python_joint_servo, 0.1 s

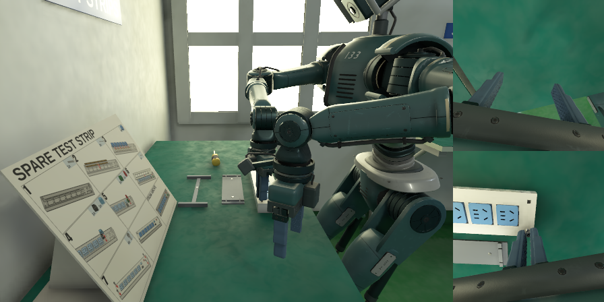R joints 84 -14 -103 76 -94 77 -106, 362 157 52, 1 1 -100, -29 96 1, 8. L joints 95 89 -109 118 -96 78 0, 340 410 86, 0 0 -100, -50 -87 0, 80. Torso joints 388. Base. Camera 453 887 402, 0 -96 -30, -100 0 0
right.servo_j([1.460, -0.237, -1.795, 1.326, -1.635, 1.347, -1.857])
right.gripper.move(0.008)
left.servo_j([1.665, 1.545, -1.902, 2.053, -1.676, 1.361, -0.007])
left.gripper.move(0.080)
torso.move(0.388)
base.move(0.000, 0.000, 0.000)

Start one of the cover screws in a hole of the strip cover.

right.servo_j([1.441, -0.229, -1.798, 1.339, -1.662, 1.336, -1.319])
right.gripper.move(0.000)
left.servo_j([1.667, 1.547, -1.900, 2.055, -1.675, 1.365, -0.006])
